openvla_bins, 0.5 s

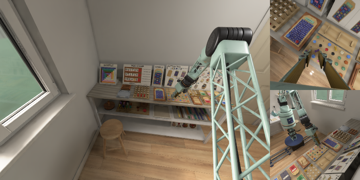R 446 70 1181, -12 53 84, 95 -19 25, 33. Base. Camera 821, 0 -81 -59

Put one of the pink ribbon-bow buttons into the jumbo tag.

152 136 126 128 103 110 47 128 128 128
